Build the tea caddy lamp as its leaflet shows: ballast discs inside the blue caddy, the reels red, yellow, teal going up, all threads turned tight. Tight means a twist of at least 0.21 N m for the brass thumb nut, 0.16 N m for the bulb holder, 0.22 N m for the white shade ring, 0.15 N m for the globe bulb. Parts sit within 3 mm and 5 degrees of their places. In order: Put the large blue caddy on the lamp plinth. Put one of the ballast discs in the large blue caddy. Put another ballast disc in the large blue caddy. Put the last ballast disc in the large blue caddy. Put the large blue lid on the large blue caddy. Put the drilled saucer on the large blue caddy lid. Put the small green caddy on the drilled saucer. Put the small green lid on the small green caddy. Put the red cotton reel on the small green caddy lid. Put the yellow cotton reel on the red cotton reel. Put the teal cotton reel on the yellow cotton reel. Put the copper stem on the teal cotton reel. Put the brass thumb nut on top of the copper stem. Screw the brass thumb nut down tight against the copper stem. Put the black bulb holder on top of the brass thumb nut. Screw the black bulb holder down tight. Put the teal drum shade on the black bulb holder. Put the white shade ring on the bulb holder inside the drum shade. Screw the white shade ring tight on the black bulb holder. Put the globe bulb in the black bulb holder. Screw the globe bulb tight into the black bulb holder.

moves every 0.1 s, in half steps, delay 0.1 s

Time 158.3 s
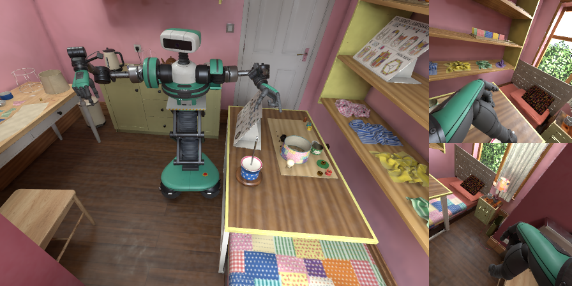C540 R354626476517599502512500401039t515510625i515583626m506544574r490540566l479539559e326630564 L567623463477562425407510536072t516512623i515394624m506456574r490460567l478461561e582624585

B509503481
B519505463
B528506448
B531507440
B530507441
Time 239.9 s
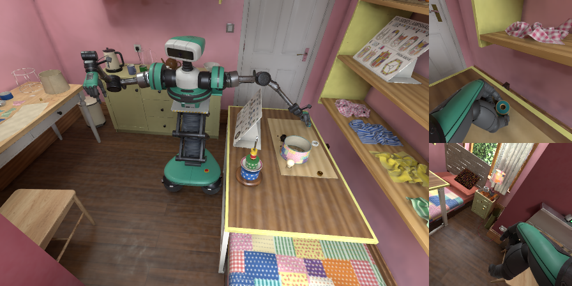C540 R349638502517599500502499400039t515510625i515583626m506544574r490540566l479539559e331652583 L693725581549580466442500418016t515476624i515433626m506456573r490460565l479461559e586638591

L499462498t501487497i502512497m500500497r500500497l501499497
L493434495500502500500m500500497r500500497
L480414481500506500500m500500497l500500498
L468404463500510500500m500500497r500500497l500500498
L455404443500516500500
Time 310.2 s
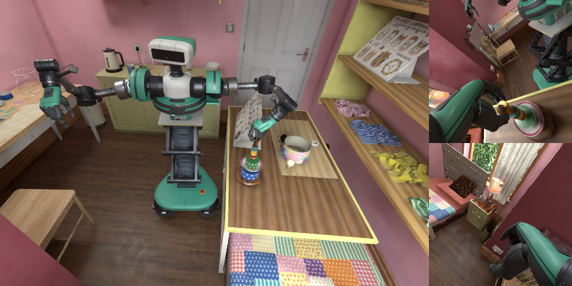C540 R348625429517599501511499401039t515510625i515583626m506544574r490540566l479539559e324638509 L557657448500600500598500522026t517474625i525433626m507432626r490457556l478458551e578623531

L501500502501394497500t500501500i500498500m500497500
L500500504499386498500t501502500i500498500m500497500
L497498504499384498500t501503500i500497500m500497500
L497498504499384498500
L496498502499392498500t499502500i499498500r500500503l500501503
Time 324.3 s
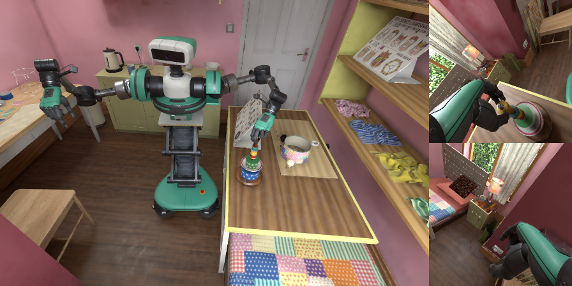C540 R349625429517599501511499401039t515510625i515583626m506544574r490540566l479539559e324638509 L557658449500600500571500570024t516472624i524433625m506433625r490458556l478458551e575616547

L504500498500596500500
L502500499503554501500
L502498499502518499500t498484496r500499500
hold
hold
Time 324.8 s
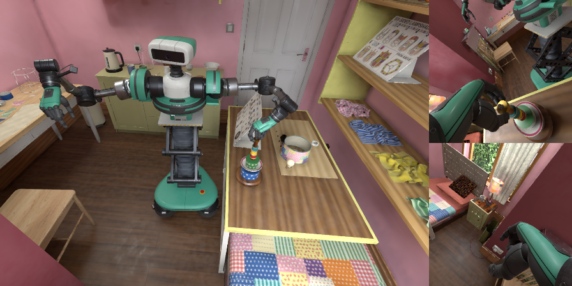C540 R349625429517599501511499401039t515510625i515583626m506544574r490540566l479539559e324638509 L557658448499600500599501513024t517472624i524433625m506433625r489457556l478458551e578624530

L502500499502496499500t498487496i499507498m501506498
L502500499502488499500t499495498i500502499m500502499
L500500500501454497500t500501500i500499500m499500500
L500500500501416497500m499499500
L499498503499392498500t501502500i500498500m500498500
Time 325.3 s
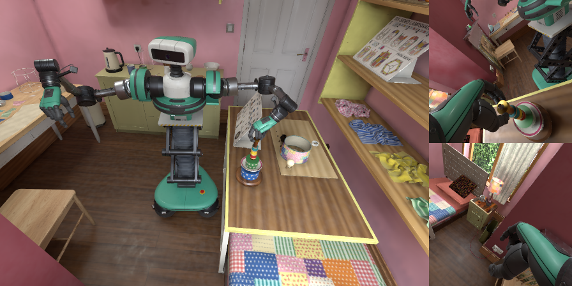C540 R349625429517599501511499401039t515510625i515583626m506544574r490540566l479539559e324638509 L557658448500600501597500525026t516473624i524432625m506433625r490457556l478458551e578623533

L497500504499384498500t501502500i500498500m500497500
L497498504499384498500t501504500i500496500m500496500e464444588
L496498502499384498500m500497500r500501501l500500501
L498498501496390497500t499503500r500502504l501502503
L498500501496398497500t499501500m501499500r500501504l501502505
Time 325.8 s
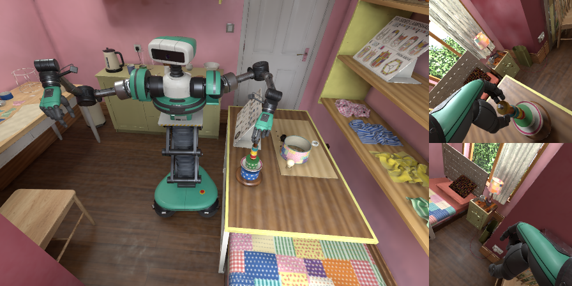C540 R348625429517599501511499401039t515510625i515583626m506544574r490540566l479539559e324638509 L557657449500600502535498594034t517478624i524428626m505428625r490457556l478458551e571609554

L498500501497402499500r500501503l500501503
L497500499499404498500t499500500i500501500r501503504l500500502
L497500499499402498500r500502504l500500502
L499500498499394498500r500501503
L501498497499388498500r500500502e507466405
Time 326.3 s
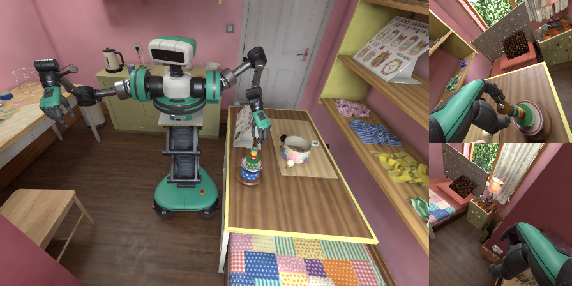C540 R348625429517599501511499401039t515510625i515583626m506544574r490540566l479539559e324638509 L556658449500600501452499588036t515479624i524428626m506428625r490461563l478460556e563591552

L501498497499384498500r500500502l500500502
L499500498499384498500e497472378
L499502498499382498500r500499501
L499500498501396497500r500499501l501500501
L497500499502436499500
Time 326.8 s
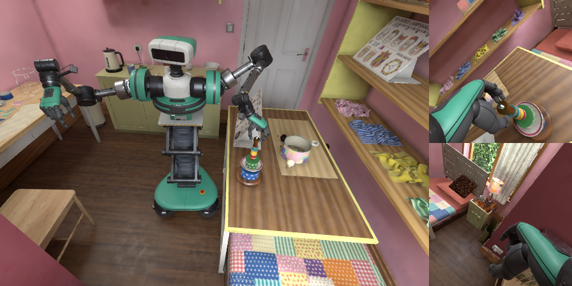C540 R349625429517599501511499401039t515510625i515583626m506544574r490540566l479539559e324638509 L557658449500600500400500509036t515479624i524428626m506428625r490461565l478460558e563584526

hold
hold
hold
hold
hold
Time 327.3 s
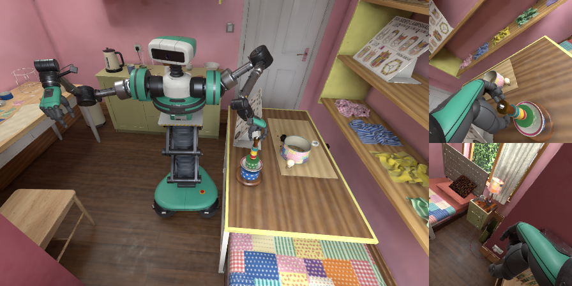C540 R349625429517599501511499401039t515510625i515583626m506544574r490540566l479539559e324638509 L557658449500600501402501481036t515479624i524428626m506428625r490460566l479460559e561582518

L502500499500502500500t500496500i500505500m500504500
L500498500500506500500t500495500i500506500m500510500
L501498502498508501500t500495500i500506500m500505500
L500500500498514501500t500496500i500501500m500500499
L498500501501542502500t500499500m500499499e511510540
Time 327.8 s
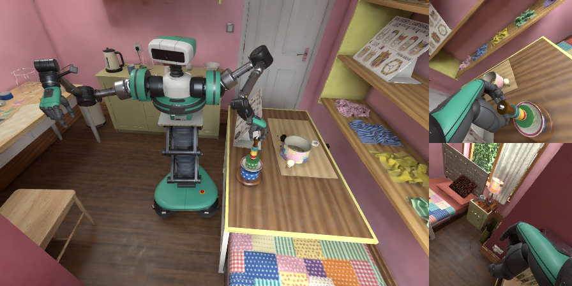C540 R349625429517599501511499401039t515510625i515583626m506544574r490540566l479539559e324638509 L557657449500600500401500484027t515475624i524432626m506432626r490460566l479460559e562582519

L498500501503576501500t500494499i499505499m500506499r500500499
L499500503501602502500t500490497i499508498m500509498r500500497l500500497e523532604
L500500504498612501500t500487497i498509498m500510498
L500500504498616501500t501486496i499509498m500509497r500500497e497526618
L499500503500614500500t500484495m500509497r500500497l501499498
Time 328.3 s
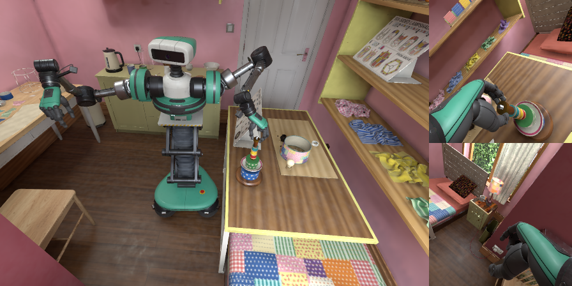C540 R349625429517599501511499401039t515510625i515583626m506544574r490540566l479539559e324638509 L557658449499600500412499547024t516473624i524434625m506433625r490460564l479460557e565588538

L499500503501608502500i499509497r500500497l501499498
L500500500501602502500r500500497l501499498
L501500502499598503500r500500497l500500498e516562537
L501500502499596503500
L503500501499598503500i498508498r500499497l500500498
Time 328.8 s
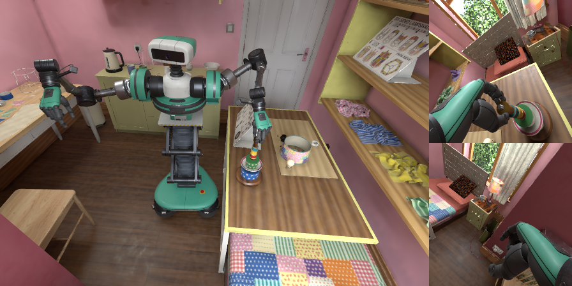C540 R348625429517599501511499401039t515510625i515583626m506544574r490540566l479539559e324638509 L557658449500600501484499599024t516473624i524434625m506433625r490460560l479459554e565597556

L502500499500606500500
L502500499500614500500
L504498498500616500500t499484496r499499499l500499499
L504498498501618502500
L504500498503618501500
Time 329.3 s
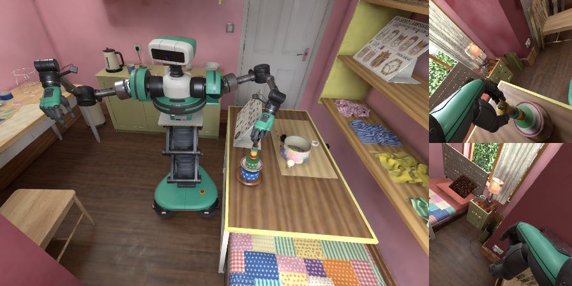C540 R349625429517599501511499401039t515510625i515583626m506544574r490540566l479539559e324638509 L557658449500600500568500573024t516473624i524434625m506434625r490459557l479459552e574615548

L504500498502604499500r500498499
L504500498502564499500
hold
hold
L503498501502496499500t497486496i499508498m500507498
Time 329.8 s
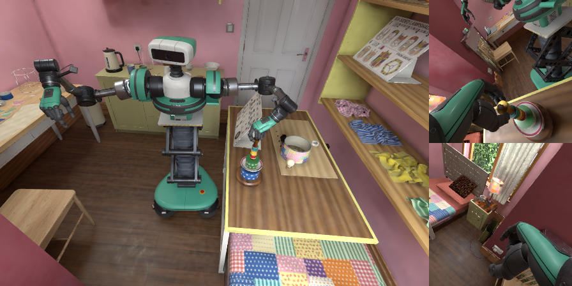C540 R349625429517599501511499401039t515510625i515583626m506544574r490540566l479539559e324638509 L557658448499600500599501513024t517473624i524434625m506434625r490457556l478458551e578624530

L502498499502486499500t499494498i500504499m500503499
L502500499499452498500t500501500i500499500m500500499
L500500500499414498500m500499500
L501498502499388498500t500501500i499498500m500498500
L500500504499380498500t501501500i499498500m500498500e468446600
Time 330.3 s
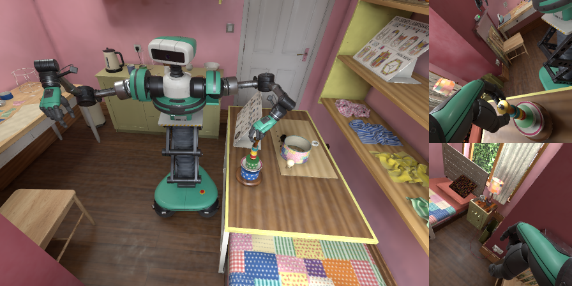C540 R349625429517599501511500401039t515510625i515583626m506544574r490540566l479539559e324638509 L557658448500600500591500542028t517475624i524432626m507433625r490457556l478458551e577620538

L497500504499380498500t501503500i500496500m500496500
L496498502499384498500t499504500i500496500m500496500r500502504l501502502
L498498501497392499500t498503500i500497500r500501503l501503503
L498498501496400497500i500499500r500502507l500502505
L498500501499406498500r500500504
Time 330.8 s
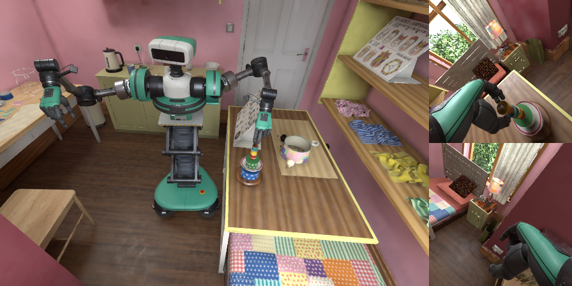C540 R348625429517599501511499401039t515510625i515583626m506544574r490540566l479539559e324638509 L557658449500600501515499599036t516479624i524427626m507428625r490458559l479460553e568604556

L497500499499406498500r500500504l500501503
L497500499499406498500r500500502l500500502e502472458
L499498498496428497500r500500502e518506463
L501498497497464499500r500500502l501500502
Ll501500502
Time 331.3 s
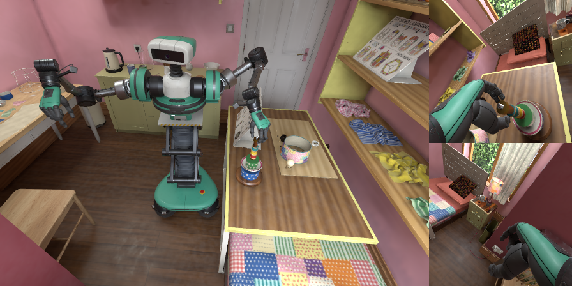C540 R348625429517599501511499401039t515510625i515583626m506544574r490540566l479539559e324638509 L556657449500600500442500582036t516479624i524427626m507428625r490459564l478461558e565593551

Lr500501501
Lr500501501
hold
Lt499499500i500502500m500501500
L501500502500502500500t499493500i500506500m500505500
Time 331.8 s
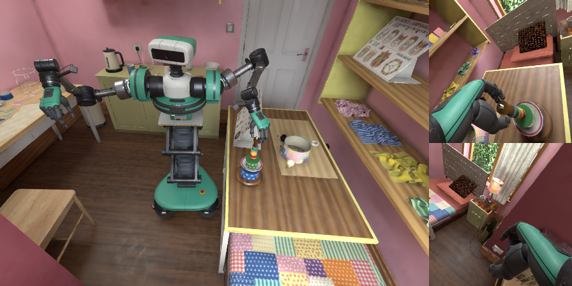C540 R348625429517599501511499401039t515510625i515583626m506544574r490540566l479539559e324638509 L556658449500600500439500579036t516479624i524427626m507428625r490460566l479461560e566594550

L501500502500504500500t500490500i500506500
L501500502500506500500t500495500i500506500m500505500
L500500500500508500500t501500500i500502500m500501500
L500500500500516500500t501492497i499506498m500505498r500500499l500500499
L500500500500530500500t501482495i498510497m499509497r500500497l500500497
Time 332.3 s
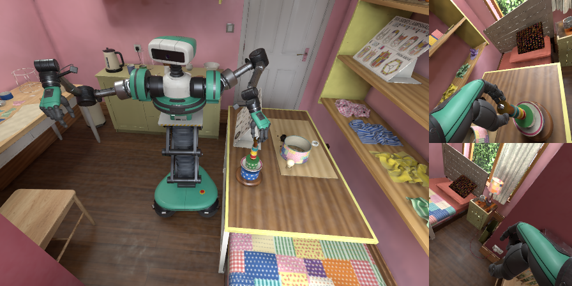C540 R348625429517599501511499401039t515510625i515583626m506544574r490540566l479539559e324638509 L557658449500600500442500581027t515474625i524432626m507432626r490460566l479461560e566594551

L500500500501542502500t501477493i498512497m499511496l501500497
L500500500501550502500r500500497
L500500500500554500500t500478493i499512496m500510496r500500497l501499497
L500502500500556500500
L500502500500556500500r500500497
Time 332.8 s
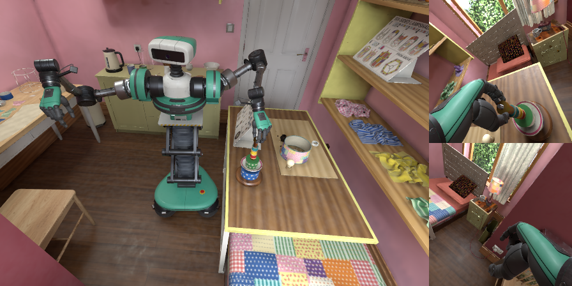C540 R348625429517599501511499401039t515510625i515583626m506544574r490540566l479539559e324638509 L557658449500600500473500596024t516472624i524433626m505433625r490460562l479461556e565597556

L500504500501556502500r500500497l500500498
L500504500501556502500
L500504500500558500500
L500504500500558500500t499478493i498511497r500499498l500499498
L500504500500556500500
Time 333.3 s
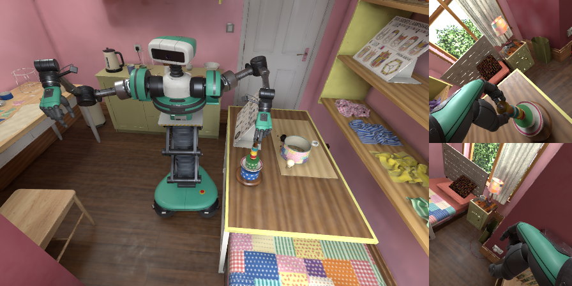C540 R348625429517599501511499401039t515510625i515583626m506544574r490540566l479539559e324638509 L557658449500600500521500598023t517472624i524434625m505434625r491460559l479460553e569606556

L500504500501542502500t497478493
Lt496478493i499512497m501509497r499499499l500499499
hold
Lt494478493r499499499
hold
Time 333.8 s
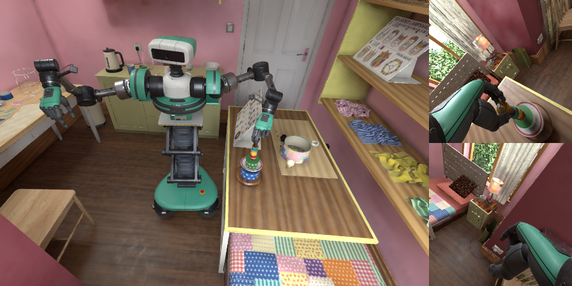C540 R348625429517599501511499401039t515510625i515583626m506544574r490540566l479539559e324638509 L557658449499600500547501588023t518472624i524434625m506434625r490458556l478459551e572612553

L502504499502506499500
L504504498502524499500
L504504498502542499500
L504504498500550500500
L504504498500552500500t494478492i498509497r500499500
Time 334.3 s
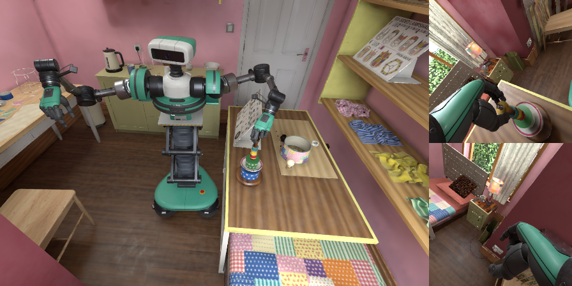C540 R348625429517599501511499401039t515510625i515583626m506544574r490540566l479539559e324638509 L557658449500600500562500578023t518472624i524435625m506434625r490458556l478459551e573614550

L504504498500552500500
L504504498502546499500
L503504496502528499500t492478492
L503504496502512499500
hold
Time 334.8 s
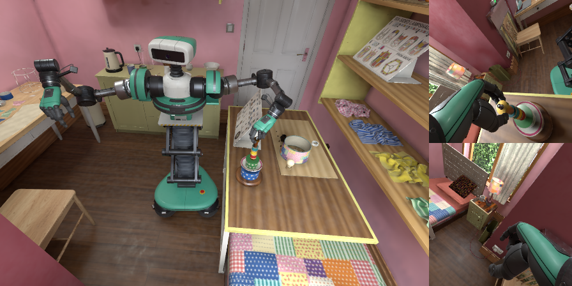C540 R349625429517599501511499401039t515510625i515583626m506544574r490540566l479539559e324638509 L557658449500600500585500553023t514472624i524434625m506434625r490457556l478459551e577619542

hold
L502504499502522499500
L502504499502544499500
L502504499502556499500
L500504500502554499500i498512497m500507498
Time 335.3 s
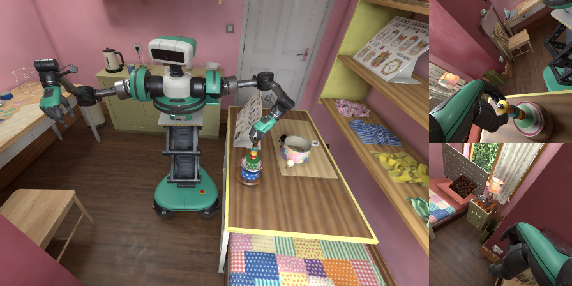C540 R348625429517599501511499401039t515510625i515583626m506544574r490540566l479539559e324638509 L557658448500600500593500537023t514472624i524433625m506435624r490457556l478459551e577620538

L501502502502536499500t502480494i498513497
hold
L502502508t508483495i498514496
hold
Lt509483495
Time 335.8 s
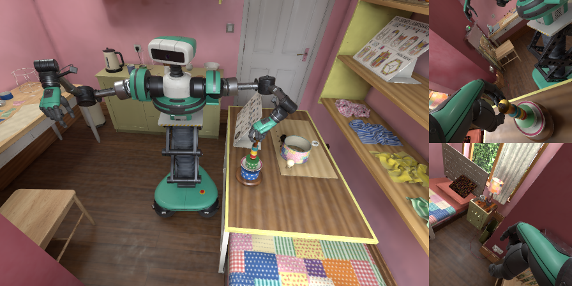C540 R348625429517599501511499401039t515510625i515583626m506544574r490540566l479539559e324638509 L557658448499600500599501517017t507468622i524433625m506438624r490457556l478459551e578623530

hold
Lt508486496i498512497m500502499
L503500505502498499500t503494499i499504499m500501500
L501496506502490499500t499500500i500499500m500499500
L501496506501458497500t500501500i500499500m500499500
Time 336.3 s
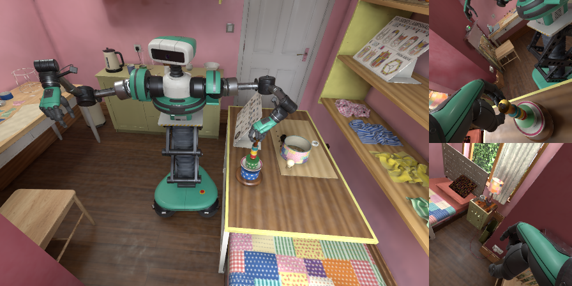C540 R348625429517599501511500401039t515510625i515583626m506544574r490540566l479539559e324638509 L557658448499600500598501518019t507469623i524433626m506437624r490457556l478459551e578623530

L501498506501422497500t500502500i500498500m500498500
L500498509501396497500t502502500i500498500m500498500
L499498507499388498500t503505500i500495500m500496500r500500501l500500501
L500498504499384498500t506507501m500495500r500500503l500501503e465448586
L499500503499386498500t508506501i500498500m500495500r500501503l501503504
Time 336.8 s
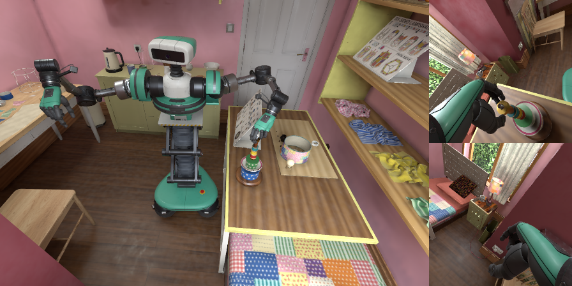C540 R348625429517599501511499401039t515510625i515583626m506544574r490540566l479539559e324638509 L557658449500600501562499579029t507474623i524428626m506431625r490458557l478459551e575615547

L498498501499392498500m500496500r500502507l501502505
L498498501499398498500t503501501i500501500m500499501l500501503
L497498499496402497500r500500504l500500502
L497500499496406497500m500501500r500500502l500500502e477438483
L497500499498414496500t501500500r500500502
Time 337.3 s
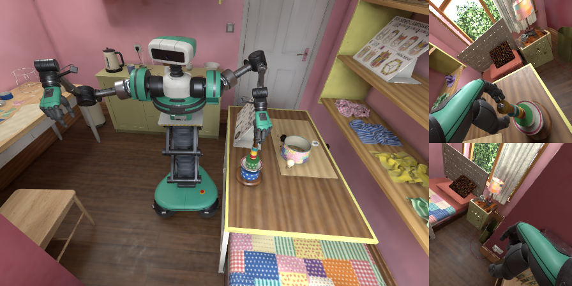C540 R348625429517599501511499401039t515510625i515583626m506544574r490540566l479539559e324638509 L557658449500600501477499597036t514479624i524427626m506427626r490459564l478461557e565598556

L502498499499444498500l501500502
Ll501500502
L502500499498496501500
hold
hold
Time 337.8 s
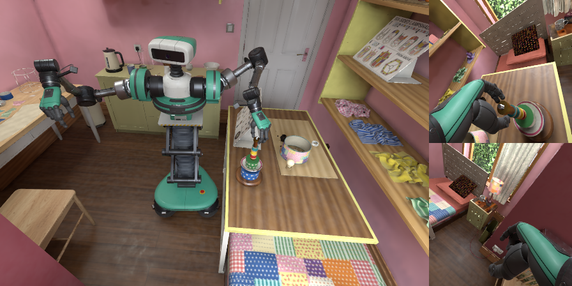C540 R349625429517599501511499401039t515510625i515583626m506544574r490540566l479539559e324638509 L557658449500600500447500585036t515479624i524427626m506428625r490460566l479461560e564593552

L498498501i500502500
L498498501500504500500t500494500i500506500m500506500
L500500500502506499500t500490500m500510500
L501500502502508499500t500495500i500506500m500505500
L501500502501510502500t500501500i500502500m500501500
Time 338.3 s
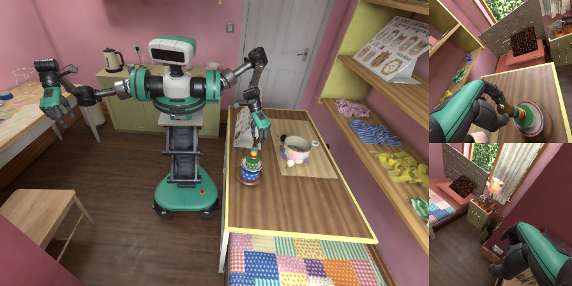C540 R348625429517599501511499401039t515510625i515583626m506544574r490540566l479539559e324638509 L557658449501600500450500586026t515474625i524432626m506433626r490460566l479461560e564593552

L501500502501520502500t500492498i499505499m500504498r500500499l500500499
L500500500500532500500t501483495i498509497m500508496r500500497l500500497
L500502500500544500500m500508497l501500497
L500502500500552500500t500485496r500500497
L498502501501556502500t498483495i499510497r500500497l501499497
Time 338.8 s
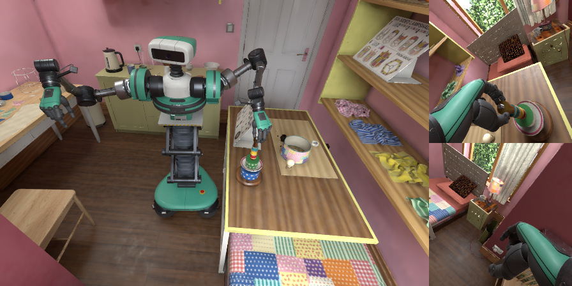C540 R349625429517599501511499401039t515510625i515583626m506544574r490540566l479539559e324638509 L557658449500600500473500596024t518472624i523433626m506434625r490460563l479461557e564595555

L498502501501556502500t496481494i499512497m500508497
L500504500501556502500t495480493i499513496m500510496r500500497
L503504501500556500500r500500497l500500498
L502504499500558500500i499511497l500500498
L500504500500556500500t494480493i499512497m500508497r500499497l500500498
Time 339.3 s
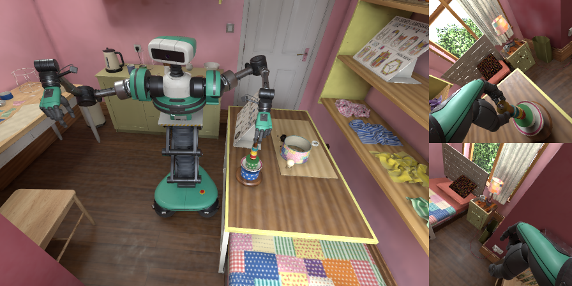C540 R349625429517599501511499401039t515510625i515583626m506544574r490540566l479539559e324638509 L557658449500600500519500598023t519472624i524433625m506435624r490460559l479460553e568604556

L498504501501544502500
L496502502501530502500
L496502502502522499500t492480493m501507498r499499499l500499499
L496502502502520499500
L500498500500498500500t491480493r500499499
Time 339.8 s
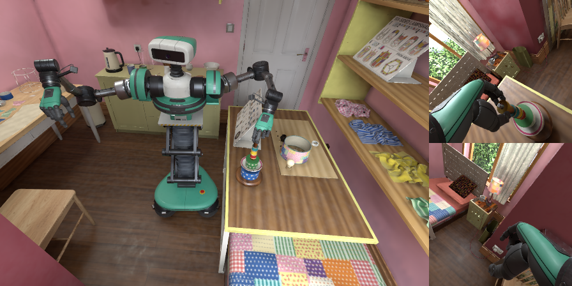C540 R349625429517599501511499401039t515510625i515583626m506544574r490540566l479539559e324638509 L557658449500600500547500588023t520472624i524433626m505435624r490458557l479460551e572611553

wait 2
Lt491480493r500499499l500499500
hold
Lt492483495i498511497m501506498
Lt496493498i499505499m500503499
Lt500501500i500499500m500499500r500501500l500501500
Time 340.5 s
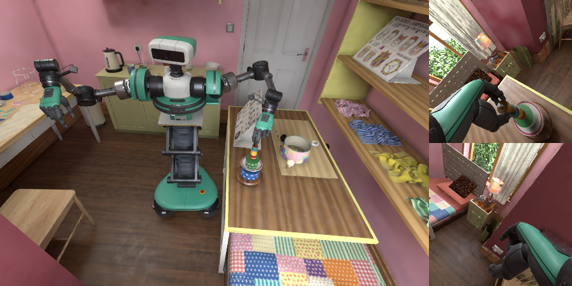C540 R348625429517599501511499401039t515510625i515583626m506544574r490540566l479539559e324638509 L557658449500600500544500590024t518473624i524433626m505435625r490457556l478458551e572611553

hold
Lt500501500i500498500m500498500
Lt499502500i500498500m500498500
Lt499504500i500495500m500495500r500500501l501500501
Lt498511500i500491500m501488500r500500503
Lt497512500i500490499m501487500r500501503l501501505
Lr500501507l500501504
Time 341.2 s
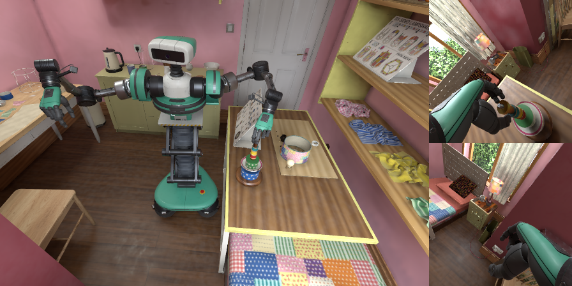C540 R348625429517599501511499401039t515510625i515583626m506544574r490540566l479539559e324638509 L557658449500600500545500589041t518481624i524424626m505425625r490458558l478459552e572611553

Lr500500505
Lr500500503l501502503
Lr500500502l501501503
Lr500501503
L500498500
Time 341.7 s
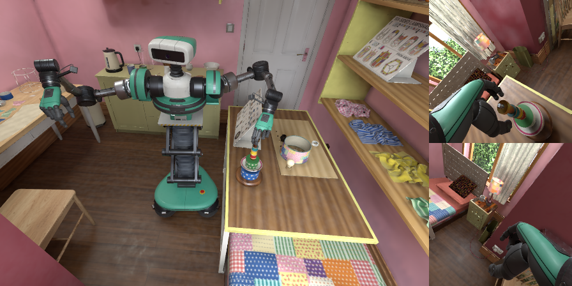C540 R348625429517599501511499401039t515510625i515583626m506544574r490540566l479539559e324638509 L557658449500600500545500589054t516488624i524419625m506419625r490459564l479462558e572611553

L504482500500494500500l500500501
L510466497500488500500l500500501
L524470494500474500500
L536492491500460500500
L546518493500448500500
